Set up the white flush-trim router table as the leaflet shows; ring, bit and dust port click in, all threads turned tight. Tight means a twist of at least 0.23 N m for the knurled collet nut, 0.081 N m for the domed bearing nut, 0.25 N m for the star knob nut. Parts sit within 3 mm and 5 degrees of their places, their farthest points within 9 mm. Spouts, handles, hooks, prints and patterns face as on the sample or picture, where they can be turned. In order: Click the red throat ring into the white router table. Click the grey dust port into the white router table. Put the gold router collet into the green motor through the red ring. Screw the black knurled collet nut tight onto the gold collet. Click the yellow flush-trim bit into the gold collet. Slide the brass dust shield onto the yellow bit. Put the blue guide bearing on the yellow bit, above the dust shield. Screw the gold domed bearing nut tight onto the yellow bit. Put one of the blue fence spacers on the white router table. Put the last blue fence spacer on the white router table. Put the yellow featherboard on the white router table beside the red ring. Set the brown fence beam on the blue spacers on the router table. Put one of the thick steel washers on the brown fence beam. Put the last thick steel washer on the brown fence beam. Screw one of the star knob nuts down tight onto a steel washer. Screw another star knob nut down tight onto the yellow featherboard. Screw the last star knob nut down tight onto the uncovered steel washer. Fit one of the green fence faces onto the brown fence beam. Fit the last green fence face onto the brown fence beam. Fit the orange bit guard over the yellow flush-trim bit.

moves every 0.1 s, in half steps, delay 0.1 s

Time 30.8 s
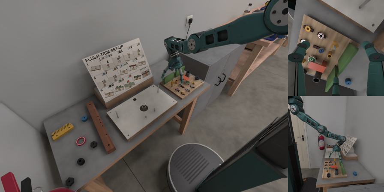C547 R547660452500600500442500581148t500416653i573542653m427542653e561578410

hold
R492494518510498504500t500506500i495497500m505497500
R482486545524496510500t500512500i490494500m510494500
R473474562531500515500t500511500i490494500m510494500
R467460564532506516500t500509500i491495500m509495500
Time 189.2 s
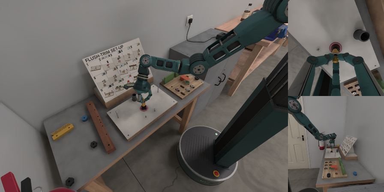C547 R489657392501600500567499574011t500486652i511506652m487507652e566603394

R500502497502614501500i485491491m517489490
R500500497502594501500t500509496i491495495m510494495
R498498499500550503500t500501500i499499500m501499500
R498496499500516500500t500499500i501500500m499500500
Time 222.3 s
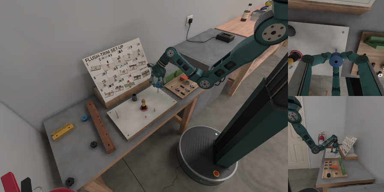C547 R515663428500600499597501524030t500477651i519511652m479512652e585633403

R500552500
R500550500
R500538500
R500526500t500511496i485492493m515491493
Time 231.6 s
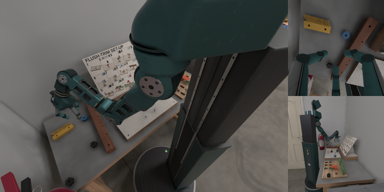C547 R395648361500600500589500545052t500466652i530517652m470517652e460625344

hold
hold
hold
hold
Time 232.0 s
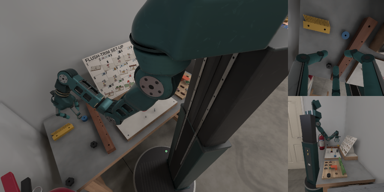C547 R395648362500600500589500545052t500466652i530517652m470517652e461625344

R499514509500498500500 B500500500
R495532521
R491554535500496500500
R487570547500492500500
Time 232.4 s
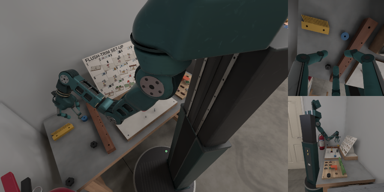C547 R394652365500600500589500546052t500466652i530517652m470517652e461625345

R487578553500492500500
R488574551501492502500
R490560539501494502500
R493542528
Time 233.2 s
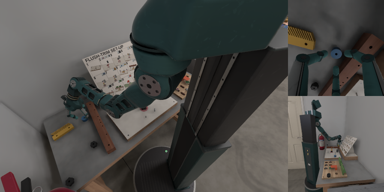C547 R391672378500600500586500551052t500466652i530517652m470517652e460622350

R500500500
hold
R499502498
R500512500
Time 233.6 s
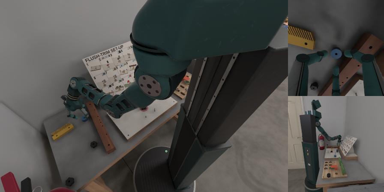C547 R391672378500600500585500552052t500466652i530517652m470517652e460622351

R503524501
R501532502500502500500
R501536502
R500530500
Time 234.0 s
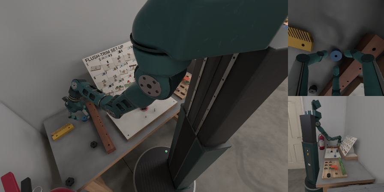C547 R391677378500600500586500551052t500466652i530517652m470517652e461622351

R500522500
R500512500
R500504500
hold
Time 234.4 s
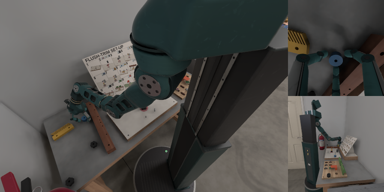C547 R391682378500600500586500551052t500466652i530517652m470517652e461622351

Rt500502500i498499500m502499500
Rt500504500i496498500m504498500
Rt500504500
Rt500504500i496498500m504498500
Rt500504500i496498500m504498500
Rt500504500i496498500m504498500
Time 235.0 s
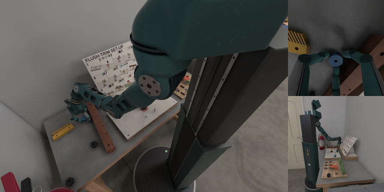C547 R391682378500600500586500551041t500472652i525514652m475514652e461622350

Rt500504500i496498500m504498500
Rt500504500i496498500m504498500
Rt500504500i496498500m504498500
Rt500501500i499499500m501499500
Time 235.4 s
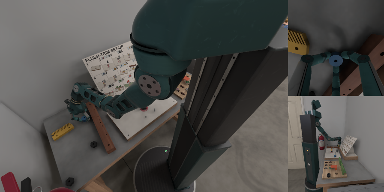C547 R391681378500600500586500551034t500475653i522513653m478513653e461622350

Rt500506497i492495496m509495496
Rt500512495i484491492m516491492
Rt500516493i480488489m520488489
Ri481489490
hold
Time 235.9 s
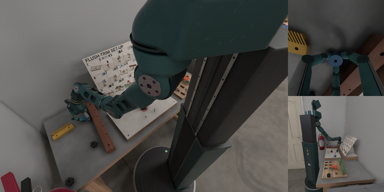C547 R391682378500600500586500551030t500477652i520512652m480512652e461622350

hold
R500484500
R504464499
R516440498500506500500
R533428497500514500500
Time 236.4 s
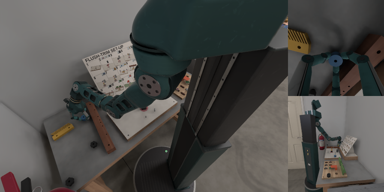C547 R392675378500600500587500550030t500477652i520512652m480512652e462623350

R554430496500524500500
R573444496500532500500
R583458494499536498500
R585468494499536498500
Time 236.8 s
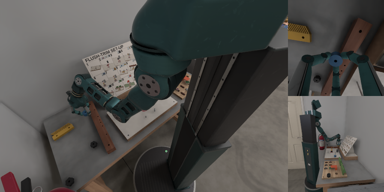C547 R404663377499600500594501534030t500477652i520512652m480512652e472630346

R585472494499538498500
R585472494499538498500
R585470494499538498500
R585470494499538498500
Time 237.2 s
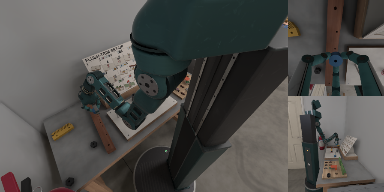C547 R424656375499600500600501504030t500477652i520512652m480512652e483636340

R585470494499536498500
R583472496501536497500
R579482496501534497500
R570496495499532498500
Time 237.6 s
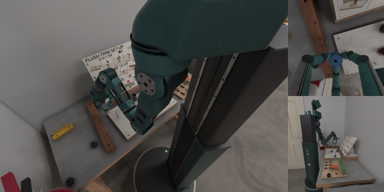C547 R439651374499600500598501481030t500477652i520512652m480512652e491638335

R547510496499522498500
R525520500499512498500i483489491m518488491
R509516501i483489491m518488491
Ri483489491m518488491
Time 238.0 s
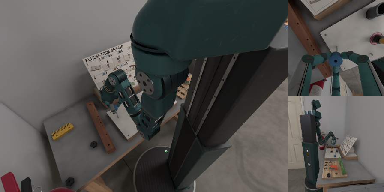C547 R448653374500600500594500467030t500477652i520512652m480512652e497640331

Ri483489491m518488490
Ri483489491m518488490
R500502500i483489491m518488490
R502510499i483488491m518488490
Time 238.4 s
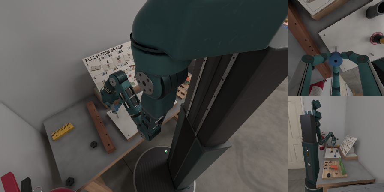C547 R448653374500600500595500467030t500477652i520512652m480512652e497640331

R502518499501500502500i483488491m518488490
R501520502i483488491m518488490
R500518500i483488491m517488490
Ri483488491m517488490
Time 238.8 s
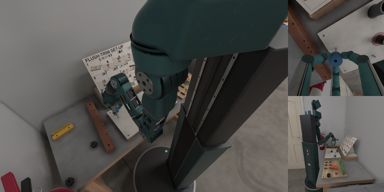C547 R448657374500600500594500467030t500477652i520512652m480512652e499640328

Ri483488491m517488490
R500500500i483488491m517488491
Ri483488491m517488491
R500502500i483488491m517488491
R500514500i483488491m517488491
R500530500t500516493i483488491m517488491
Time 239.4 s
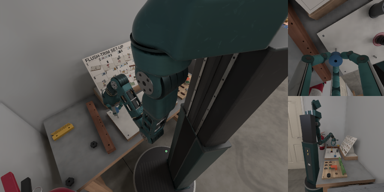C547 R448659374499600500595501467030t500477652i520512652m480512652e499640327

R500544500i483488491m517488490
R500550500i483488491m517488490
R500550500i483488491m517488490
R500548500i483488491m517488491
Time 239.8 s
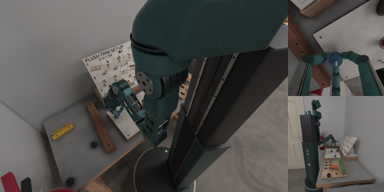C547 R448668374500600500595500467030t500477652i520512652m480512652e503641323

R500538500i483488491m517488491
R500526500t500512495i487491494m513490494
R500512500t500504498i496497498m505497498
Rt500499500i501500500m499500500
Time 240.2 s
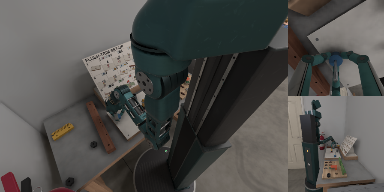C547 R448675374500600500595500467032t500476652i521512652m479512652e505641321

Rt500499500
Rt500498500i501501500m499501500
Rt500498500i502501500m498501500
Rt500495500i504502500m496503500
Ri504502500
Rm497502500
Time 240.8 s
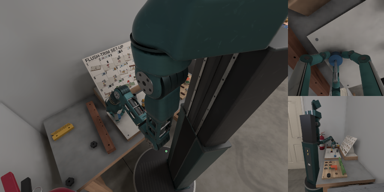C547 R448674374499600500595501467042t500470652i525514652m475515652e505641321

Ri502501500
hold
hold
R500484500
R499466498t500497500i503502500m497502500
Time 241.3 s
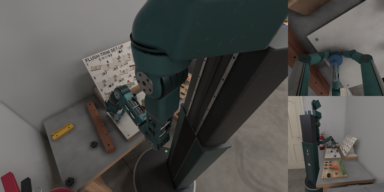C547 R448673374499600500595501467045t500469652i527515652m473515652e505641321

R497444499500498500500t500491500i508504500m492504500
R490428497t500486500i512507500m488507500
R471418495500494500500t500483500i514508500m485508500
R449422493499492498500t500483500i515509500m484509500
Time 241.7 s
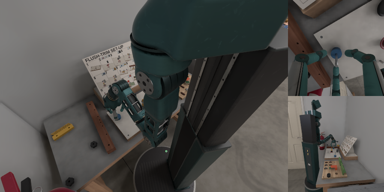C547 R446659373499600501595501469071t500455652i538522652m462522653e499640328

R422450489497486499500t500486500i513507500m487507500
R403480483498482501500t500492500
R393502480500480500500
R394510482500480500500
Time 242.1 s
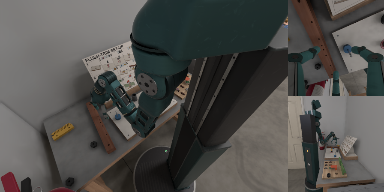C547 R430653371500600500598500479098t500442652i549528652m451529653e485637336

R394512482500480500500
R394514482501480502500
R392514483501478502500
R392514483501478502500
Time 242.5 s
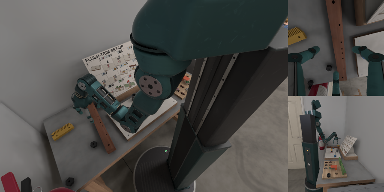C547 R407655367501600500600499494099t500442652i550529652m450529653e472632339

R394514482499480503500
R394514482499480503500
R395514484501480502500
R395514484501480502500
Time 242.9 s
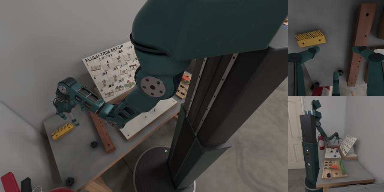C547 R385658363501600500600499509099t500442652i550529652m450529653e457623341

R401514484501482502500
R410512485501484504500
R431510490501488504500
R454506495499490503500
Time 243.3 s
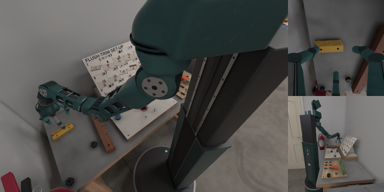C547 R365661359501600500598499522099t500442652i550529652m450529653e443610342

R478504499
hold
hold
R501500502
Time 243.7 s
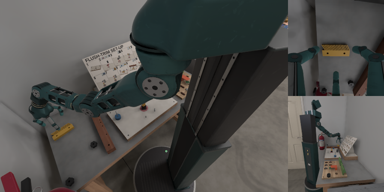C547 R361661359500600500597500525099t500442652i550529652m450529653e440607342

R501502502
R500510500e502512499
R500526500e502528499
R500540500e500540500
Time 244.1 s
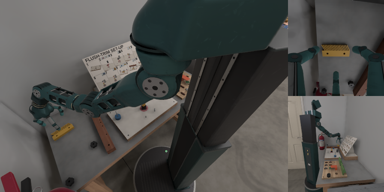C547 R361663359500600500597500525099t500442652i550529652m450529653e440610342

R498544501e500544500
R498536501e500538500
R500518500e500522500
hold
